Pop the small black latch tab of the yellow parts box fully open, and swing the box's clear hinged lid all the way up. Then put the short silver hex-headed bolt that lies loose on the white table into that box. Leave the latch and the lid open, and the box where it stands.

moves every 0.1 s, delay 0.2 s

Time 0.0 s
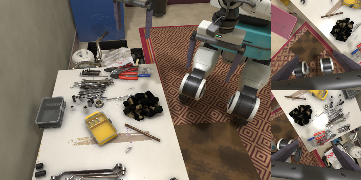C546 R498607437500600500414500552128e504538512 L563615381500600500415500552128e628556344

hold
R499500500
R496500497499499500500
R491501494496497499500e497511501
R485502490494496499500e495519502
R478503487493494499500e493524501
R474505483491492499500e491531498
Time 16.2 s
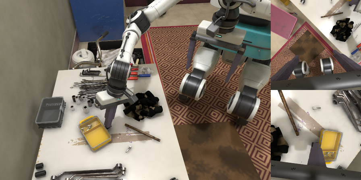C546 R471670363475595482423470444000e504602449 L563615381500600500415500552128e628556344

hold
hold
R500499500
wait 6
R500500500500501500516
hold
R500500500499500501500
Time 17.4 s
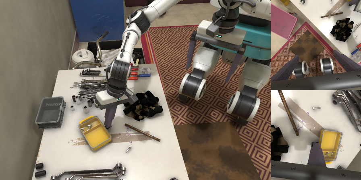C546 R471670363475595483423470445000e504602449 L563615381500600500415500552128e628556344

hold
R500502500499500501500
hold
hold
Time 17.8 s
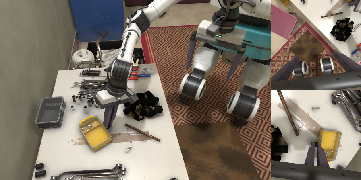C546 R471669363473595481423468445008e504602450 L563615381500600500415500552128e628556344

hold
hold
R500501501500500500500
R500501500497500504500
R499500500494500509500
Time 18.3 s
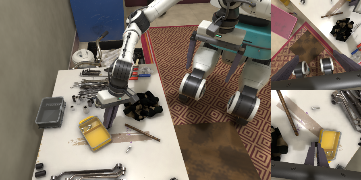C546 R471669363472594480423466446009e504603450 L563615381500600500415500552128e628556344

R499500500492499511500
R500500500493499511500
R501501500496500506500
R501502501499500501500
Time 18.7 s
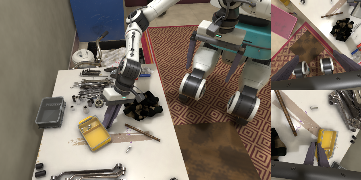C546 R470668363457585470430448451011e503605458 L563615381500600500415500552128e628556344

R501502501
hold
R501502501501500499500
R501502501498500502500
R500502501496500506500
